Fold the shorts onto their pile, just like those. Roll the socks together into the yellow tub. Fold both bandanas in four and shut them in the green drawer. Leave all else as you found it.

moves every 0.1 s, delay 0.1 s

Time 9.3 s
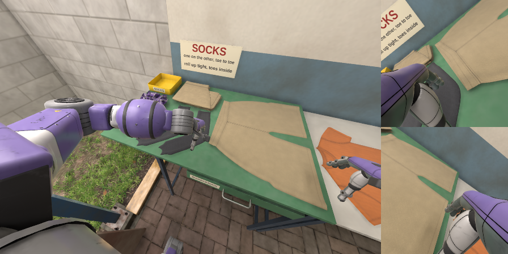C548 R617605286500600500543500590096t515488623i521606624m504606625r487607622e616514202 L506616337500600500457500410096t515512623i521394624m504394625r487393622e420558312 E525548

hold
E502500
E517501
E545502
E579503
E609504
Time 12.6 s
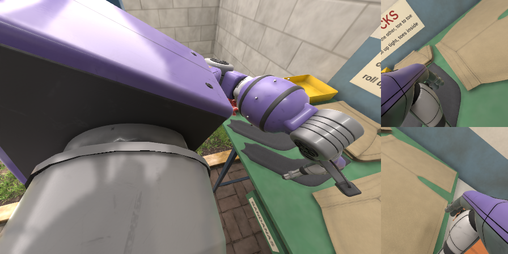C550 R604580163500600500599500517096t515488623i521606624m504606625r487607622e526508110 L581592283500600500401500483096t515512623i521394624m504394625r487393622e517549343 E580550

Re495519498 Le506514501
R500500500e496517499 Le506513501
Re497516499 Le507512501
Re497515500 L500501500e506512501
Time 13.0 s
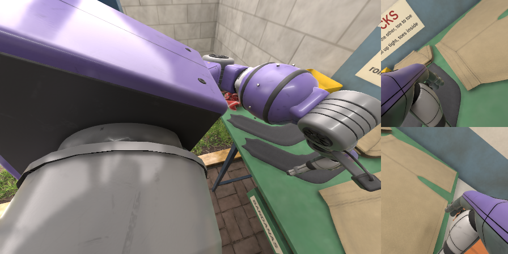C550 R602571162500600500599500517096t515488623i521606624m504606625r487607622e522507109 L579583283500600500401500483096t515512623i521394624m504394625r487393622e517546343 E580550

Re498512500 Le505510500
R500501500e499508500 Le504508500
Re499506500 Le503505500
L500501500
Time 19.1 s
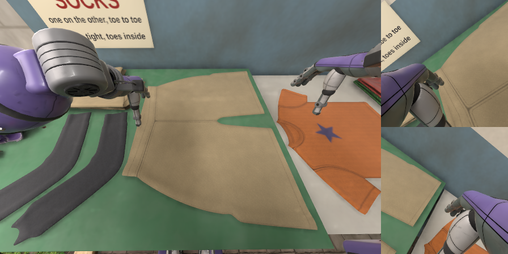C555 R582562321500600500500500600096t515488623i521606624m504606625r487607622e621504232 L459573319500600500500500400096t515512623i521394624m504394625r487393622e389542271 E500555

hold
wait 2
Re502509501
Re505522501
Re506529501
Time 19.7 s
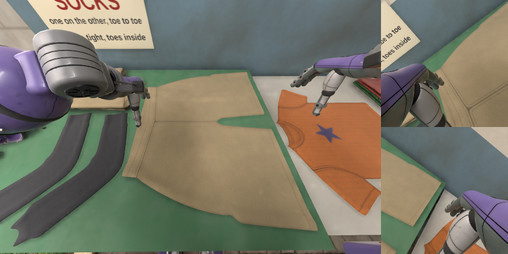C555 R582562321500600500500500600096t515488623i521606624m504606625r487607622e621506232 L459574319500600500500500400096t515512623i521394624m504394625r487393622e389542271 E500555

Re504528503
Re503520501
Re501512502
hold
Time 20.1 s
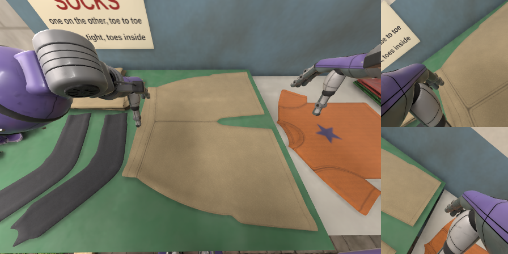C555 R582562320500600500500500600096t515488623i521606624m504606625r487607622e623517232 L459573319500600500500500400096t515512623i521394624m504394625r487393622e389542271 E500555

Re501507502
hold
Re500506501 Le500500499
hold
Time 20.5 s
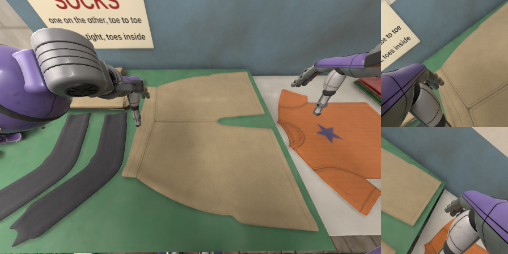C555 R582562320500600500500500600096t515488623i521606624m504606625r487607622e623520233 L459573319500600500500500400096t515512623i521394624m504394625r487393622e389542271 E500555

hold
Re501503500
hold
hold
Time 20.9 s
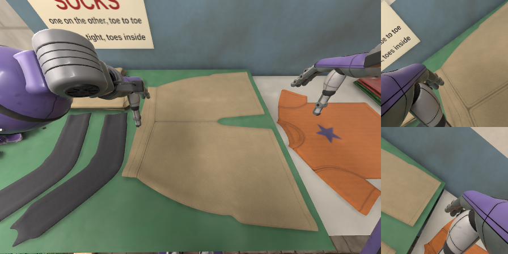C555 R582562320500600500500500600096t515488623i521606624m504606625r487607622e623521233 L459573319500600500500500400096t515512623i521394624m504394625r487393622e389542271 E500555

Re501500500
Re501501500
Re501501500
Re501501500
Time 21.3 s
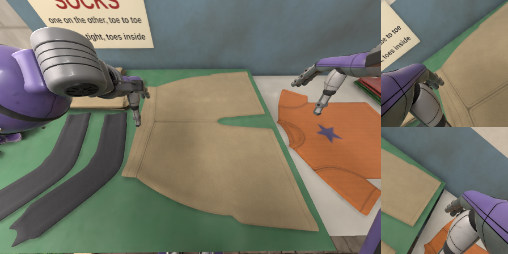C555 R582561320500600500500500600096t515488623i521606624m504606625r487607622e623521233 L459573319500600500500500400096t515512623i521394624m504394625r487393622e389542271 E500555

Re501500500
Re501500500
Re501501500
Re501501500
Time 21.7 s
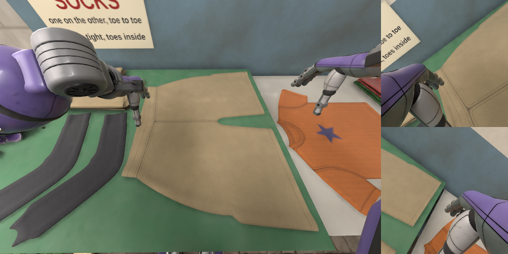C555 R582562320500600500500500600096t515488623i521606624m504606625r487607622e623522233 L459573319500600500500500400096t515512623i521394624m504394625r487393622e389542271 E500555

Re501500500
hold
hold
hold
R501500500
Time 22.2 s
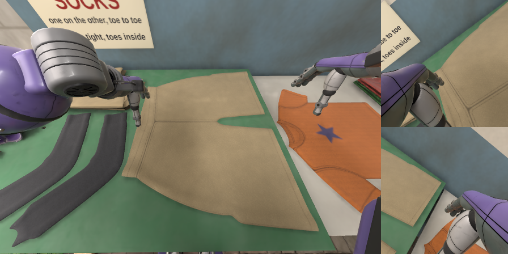C555 R582562320500600500500500600096t515488623i521606624m504606625r487607622e623522233 L459573319500600500500500400096t515512623i521394624m504394625r487393622e389542271 E500555

R503500500500501500500
R506500501500502500500
R509500501501503500500
R512500501501504501500
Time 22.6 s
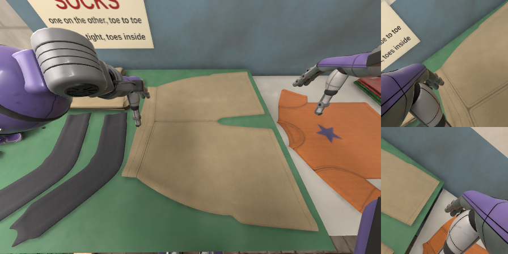C555 R584562321500600500502500600096t515488623i521606624m504606625r487607622e623522233 L459573319500600500500500400096t515512623i521394624m504394625r487393622e389542271 E500555

R514500501501504501500
R515501501500505501500
R517502501500506502500
R517503501501506502500e500512493 Le501500500
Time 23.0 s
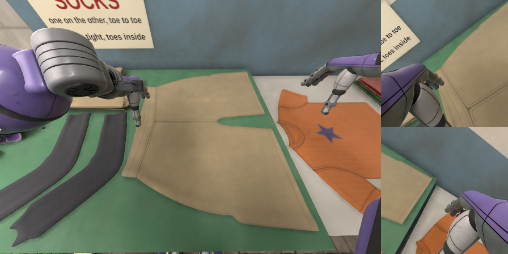C555 R590562321498600501509499600096t515488623i521606624m504606625r487607622e624524230 L459573319500600500500500400096t515512623i521394624m504394625r487393622e389542271 E500555

R518504501501506502500e499515494
R517505503501506503500e499517496
R515508504501505504500e499516497
R513509505500505504500e499516499
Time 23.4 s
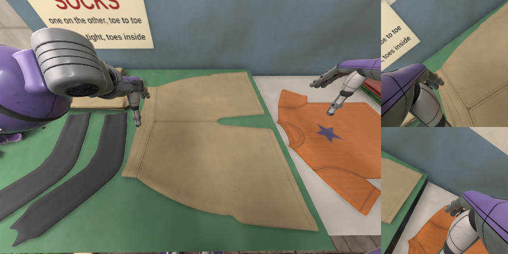C555 R597564322494600503518498598096t515488623i521606624m504606625r487607622e624530228 L459573319500600500500500400096t515512623i521394624m504394625r487393622e389542271 E500555

R510510506500505504500e498519502
R506510508500504505500e497520505
R503511510500503505500e496520508
R498512513500501504500e495520512
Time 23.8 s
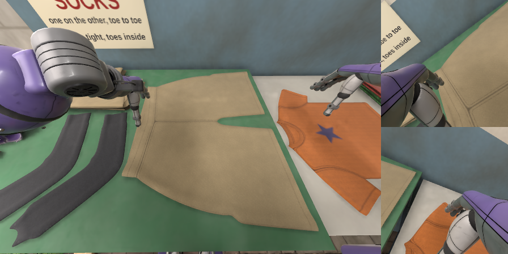C555 R601568325486599503525500597096t515488623i521606624m504606625r487607622e623538229 L459573319500600500500500400096t515512623i521394624m504394625r487393622e389542271 E500555

R493511516500500504500e494519516
R489509518500499504500e493517519
R485507520500498503500e492514522
R481505522501497502500e492511523
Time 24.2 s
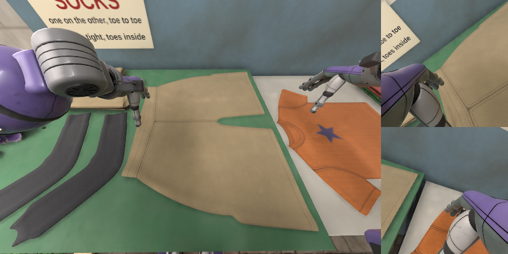C555 R597573332480598503524502597096t515488623i521606624m504606625r487607622e620546236 L459573319500600500500500400096t515512623i521394624m504394625r487393622e389542271 E500555

R478503523501496501500e491508526
R476500523500495500500e490504528
R474496524501494499500e489500530
R473494524501494498500e489497529
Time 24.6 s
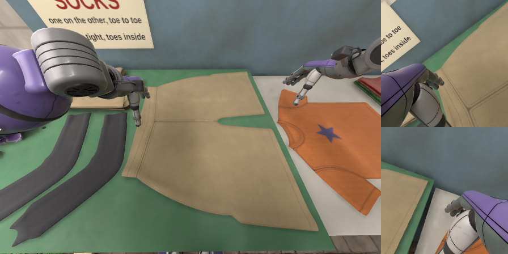C555 R587574342479598501517502598096t515488623i521606624m504606625r487607622e616550248 L459573319500600500500500400096t515512623i521394624m504394625r487393622e389542271 E500555

R473492523501494498500e489494529
R474490521501495497500e489491528
R475490518500495496500e489489526
R476489517500495495500e489486524
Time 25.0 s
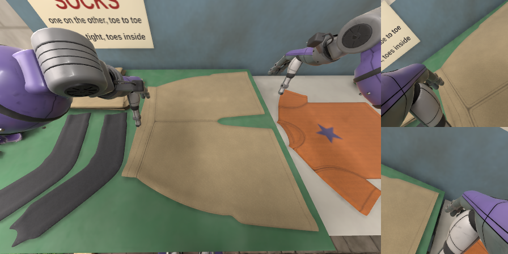C555 R575570352483599500509501600096t515488623i521606624m504606625r487607622e611547261 L459573319500600500500500400096t515512623i521394624m504394625r487393622e389542271 E500555

R478489515501496495500e490486521
R480488513501497495500e490485519
R483489511500497495500e490484518
R485489510500498495500e491485515
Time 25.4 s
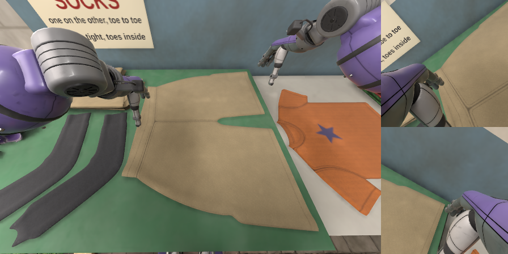C555 R567565358491600500503501600096t515488623i521606624m504606625r487607622e606541270 L459573319500600500500500400096t515512623i521394624m504394625r487393622e389542271 E500555

R488491508501498495500e492487513
R491491507501499496500e494489509
R493492505500499497500e495491507
R495494503500499498500e497493504
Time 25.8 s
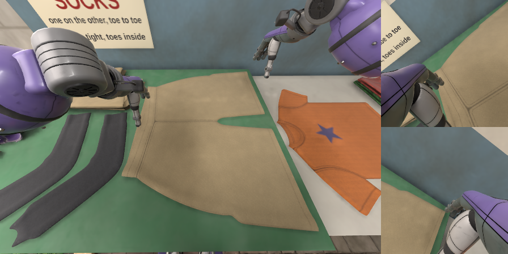C555 R562561362498600500501500600096t515488623i521606624m504606625r487607622e603535276 L459573319500600500500500400096t515512623i521394624m504394625r487393622e389542271 E500555

R497497502
R499499501500500499500
hold
hold
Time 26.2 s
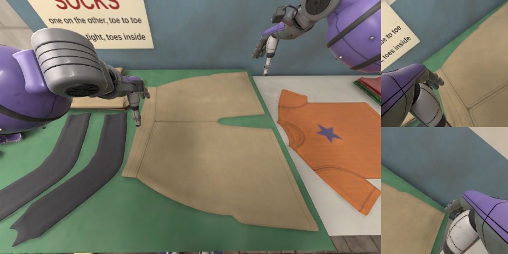C555 R561560362500600500500500600096t515488623i521606624m504606625r487607622e601533278 L459573319500600500500500400096t515512623i521394624m504394625r487393622e389542271 E500555

hold
R499504506t500502501i500499501m500499500r500497500 L500502509t500498500i500501500m500501500r500503500
R498509512t500511503i500494502m500497501r500494500 L499504518t500489503i500506502m500503501r500506500
R497512515t500504501i500496501m500495500r500496500 L499505521t500496501i500504501m500505500r500504500
R497511514501500500500t500504500i500494500r500495500 L499504521t500496501i500506501r500505500
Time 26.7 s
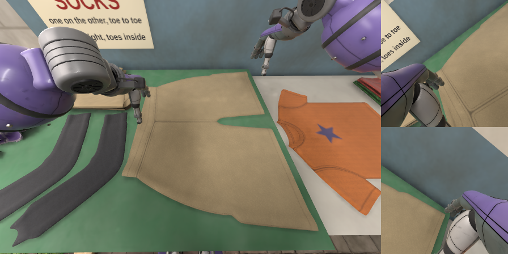C555 R561562365500600499500501600096t515491624i521603625m504605626r488603622e600534280 L459574323500600500500500400096t515508624i521396625m504395626r488397622e390543272 E500555

R498511513i500498500m500496500 L500504521i500502500m500504500
R497511514t500503500i500499499m500495500r500495500 L500504521t500497500i500498499m500505500r500505500
R497511514t500503500i500497500 L499504521r500504500
R497511514t500505500i500496500m500496500r500495500 L499504522t500498499i500498498m500504500r500505500
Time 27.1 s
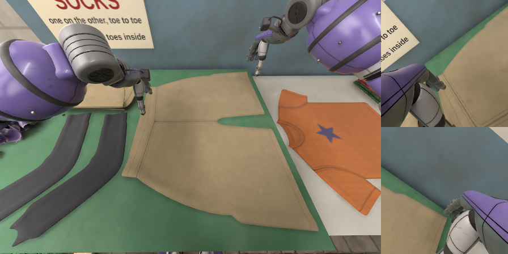C555 R560567371500600500500500600088t515496624i521598626m504599626r488598622e596536283 L459576332500600499500499400086t515504625i521405627m504401626r488402622e393544274 E500555

R498511514t500504500i500496500m500495500r500496500 L499504521t500498499i500503498m500505500r500504500
R498511514t500504500i500497500r500495500 L499504521t500497500i500492498m500505500r500505500
R498511514t500504500i500497500m500495500r500496500 L499505521t500495500m500505500e507500507
R498511514t500504500i500497500m500495500r500495500 L499505521t500495501i500502500m500501500e507499507
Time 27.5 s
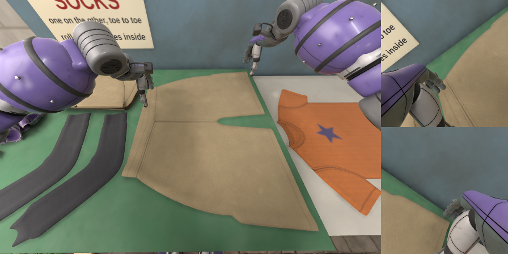C555 R558572377500600500500500600077t515501625i521593626m504593625r488592622e591537286 L458578342500600499500499400081t515501624i521403626m504407625r488408622e396545277 E500555

R497510514t500504500i500497500m500495500r500496500 L499504521t500483501i500517502m500503500e507500507
R497510514t500504500i500497500m500495500r500495500 L499504521t500497500i500501500m500505500r500505500e508501507
R497511514t500504500i500496500m500495500r500496500 L499504521t500500499i500499498e509501507
R497511514t500504500i500494500m500495500r500495500 L500504521t500502499i500502498m500505500r500505500e510501508
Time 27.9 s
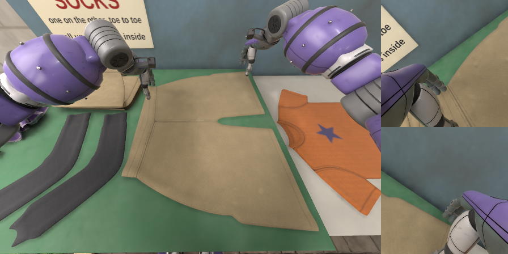C555 R557576383500600500500500600067t515506625i521589626m504587625r488586622e585538290 L458580351500600499500499400064t515489625i521409627m504411625r488411622e399545280 E500555

R498511514t500504500i500496500m500495500r500496500 L500505521t500498500i500507499m500505500r500505500e510501508
R498510513t500504500i500496500 L499504520t500496500i500509499m500505500
R498506508t500502500i500499500m500499500 L499501512t500496500i500509500
Rt500510499i500494499m500497499 Li500505500r500501500
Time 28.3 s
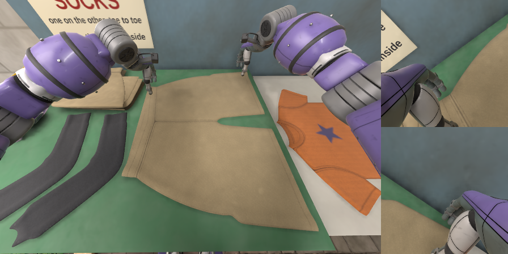C555 R556581390500600500500500600056t515511625i521584626m504581626r488581622e578539293 L458582360500600499500499400060t515490625i521413625m504418626r488418622e404545284 E500555

Rt500501500i500498500m500499500 Lt500497500m500502500
Rt500505500i500497500m500498500 L500500500t500489499i500505500m500504499
Rt500497500i500501500m500501500 L500501500t500498500i500502500m500501500
R500505500 L500506499t500503500m500499500
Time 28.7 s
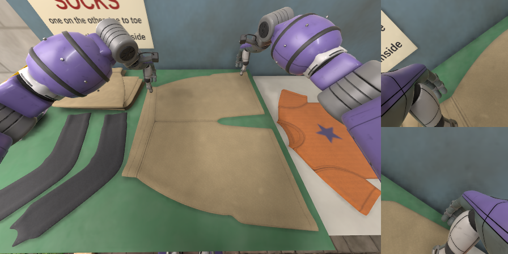C555 R556582390500600500500500600049t515516624i521580625m504579625r488581622e577539294 L458582361500600500500500400049t515484624i521419626m504421625r488419622e404545284 E500555

R500510500 L500510499
R500511501 L500511499
R500510501 L500510499
R500508500 L500508499
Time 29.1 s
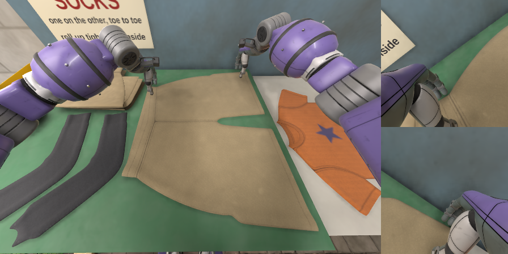C555 R556585390500600500500500600052t515514624i521581625m504580625r488581622e576540294 L458585361500600500500500400051t515486624i521420625m504420625r488419622e404547284 E500555

R500507499 L500507499
R500506500 L500506499
R501505500 L500505500
R500503500 L500504500
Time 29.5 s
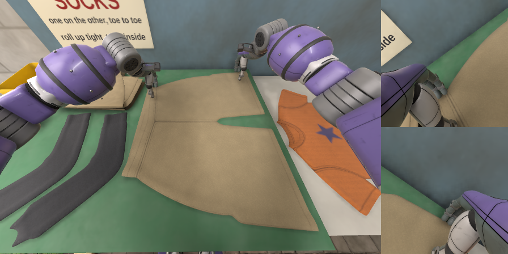C555 R556588390500600500500500600052t515514624i521581625m504580625r488581622e576542294 L458588360500600500500500400052t515487624i521420625m504420625r488419622e404548283 E500555

R500502500 L500503500
hold
hold
Li501499500m500499500
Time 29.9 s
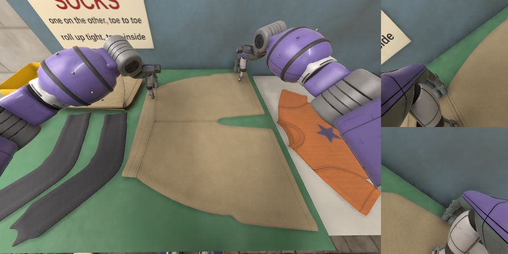C555 R556589390500600500500500600052t515514624i521581625m504580625r488581622e576542294 L458589360500600500500500400052t515487624i521420625m504420625r488419622e404549283 E500555

hold
R500501500
Rt500499500 L500502500t499500500
R500502500t500502500i500497500m500498500r500498500 L500503500t500497500i500502500m500502500r500503500
Rt500508500i500496500r500494500 Lt500492500i499504500r500506500
Rt501516498i500492499m500496499 Lt501483498i499509499m500504500r500506500
Rt501521497i500490499m500494499r500495500 Lt501477496i499512498m500506499r500504500
Ri500491499m500494499r500496500 Lt501480496i500511498m500507499r500505500
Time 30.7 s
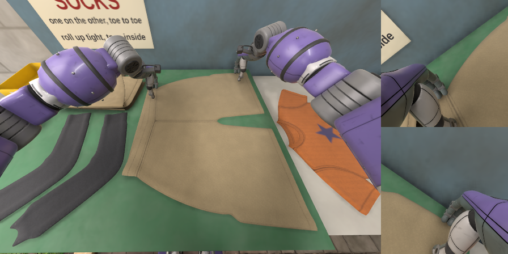C555 R556589390500600500500500600042t515520624i521576625m504578625r488576622e576543294 L458589360500600500500500400044t515481624i521424625m504422625r488424622e404549283 E500555

Rt500507499m500494500r500494500 Lt500491498i500507499m500506499r500506500
Rt500500501r500494500 Lt500501500i500503500m500504500r500507500
Rt500498500i500499500 Lt500504502r500504500
Rt500494501i500502500m500500501r500501500 Lt499508502i500498501m500499501r500499500
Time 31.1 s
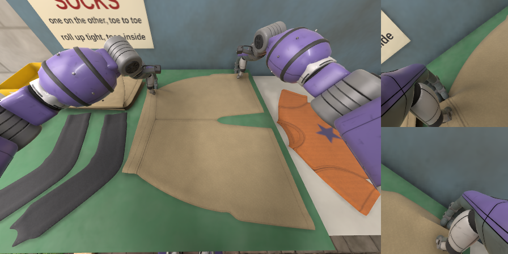C555 R556590390500600500500500600022t516533622i521568624m504571624r488569622e576543294 L458590360500600500500500400019t516465621i521433624m504430624r488431622e404549283 E500555

Rt499490502i500505501m500502501r500505500 Lt499511502i500495501m500497501r500495500
Rt499489502i500505501m500503501r500505500 Lt499512502i500494501r500494500
Rt499491501 Lt499510502i501494501m500497501
Rt499492500m500502500 Lt500509501i501495501
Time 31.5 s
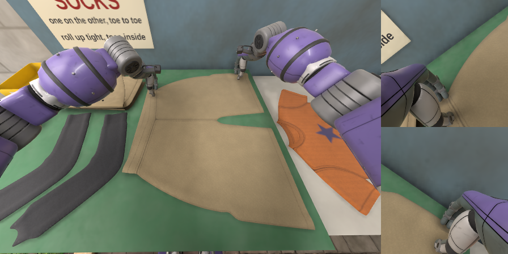C555 R556589390500600500500500600032t515525624i521572625m504572625r488572622e576543294 L458589360500600500500500400030t515474623i521430625m504428625r488428622e404549283 E500555

Rt500498500i500498500m500499500r500498500 Lt500503501i500500501m500501501r500502500
Rt500505500r500495500 Lt500497500i500502500m499500500r500505500
Rt501514498i500494499m500497499r500495500 Lt500491499i500505499m500501500r500506500
Rt502521495i500491498m500495498 Lt501486497i500508498m500503499
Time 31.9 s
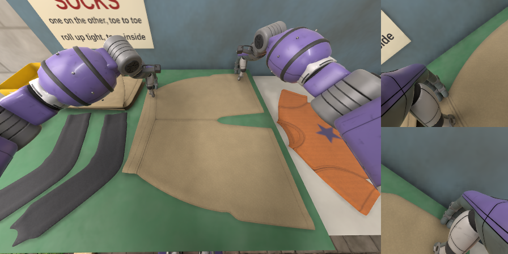C555 R556589390500600500500500600035t515522624i521571625m504572625r488571622e576543294 L458589360500600500500500400035t515477624i521428626m504428625r488428622e404549283 E500555

Rt503528490i500485496m500491497r500498500 Lt502481495i499510498m500505499r500503500
Rt502519493i500489497r500497500 Lt502483495i499510498m500506499r500502500
Rt501514495i500490497m500493499r500496500 Lt502480492i499513496m500508498r500503500
Rt500507498i499493498m500496500r500496500 Lt501488495i500510497r500503500
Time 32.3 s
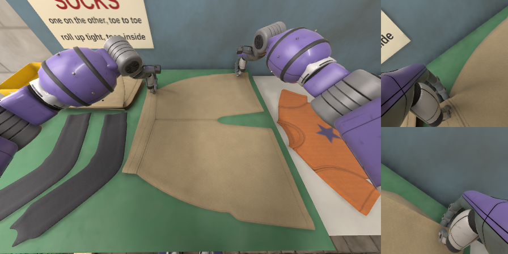C555 R556590390500600500500500600002t517545618i521561623m504564622r488567622e576543294 L458590360500600500500500400009t517459620i520437624m504433624r488433622e404549283 E500555

Rt500509497i499491498m500496500r500496500 Lt501488495i500510497m500506499r500504500
Rt500508497m500497500r500496500 Lt501491496
Rt501511496i500488497m500496500 Lt502484493i500514496m500506499r500503500
Rt501510496r500497500 Lt501485493r500503500
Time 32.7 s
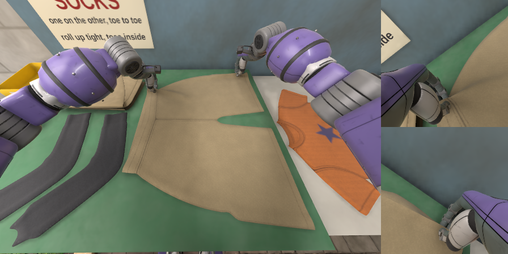C555 R556589390500600500500500600000t517546619i520561624m504560623r488561622e576543294 L458590360500600500500500400001t517454619i520439624m504438623r488438622e404549283 E500555

Rt501517491i500484494m500494498r500497500 Lt502480490i499517494m500508498r500503500
Rt501517492m500494498 Lr500503500
Rt502521489i499482493m500493498 Lt502478488i499519492m501508497
Rt502523487i498481492r500499500 Lt503477487i500520492m501509496r500502500
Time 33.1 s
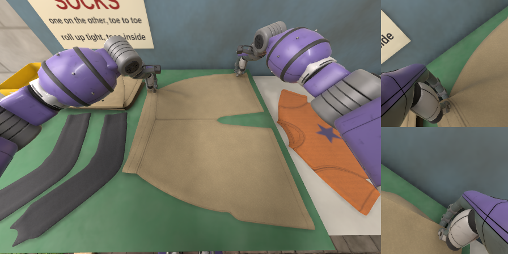C555 R556589390500600500500500600000t518546620i522560624m504558623r488558622e576543294 L458590360500600500500500400000t517454620i520440624m504440624r488441622e404549283 E500555

Rt502523487i498479492m501492497r500498500
Rt502524487 Lt503476487
Ri498478491 Li499521492r500501500
Rt501525486i497478491m500492497r500498500 Lm500509497
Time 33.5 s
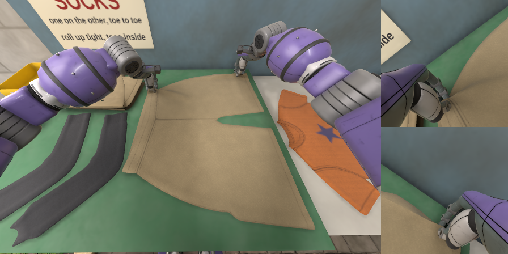C555 R556589390500600501500499600000t519547620i523561625m505556624r488556622e576543294 L458589360500600500500500400000t518453620i522440625m504441624r488443622e404549283 E500555

Ri499477491 Lt501476486i497522491r500502500
Lt500475486m500507498
Rt502526485i498476490m500491496r500499500 L500503500500500500500m501507498r500502500
Rm500490496r500499500 Lt500474485
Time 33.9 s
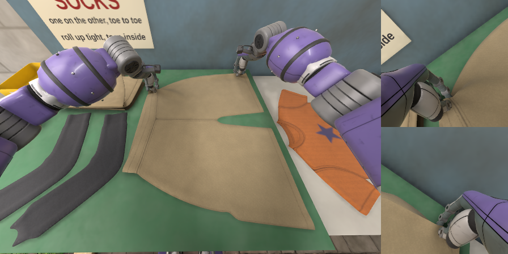C555 R556589390500600501500499600000t518548620i528558625m504556624r488554622e576543294 L458589360500600500500500400000t520453620i526441625m504445623r488445622e404549283 E500555

Ri491482492 Li493522491m500507497
Rr500498500 Lr500501500
Rt504524486i491483492 Lt501474485i495523490
Rt505524486i494481491 L500503500i497524489
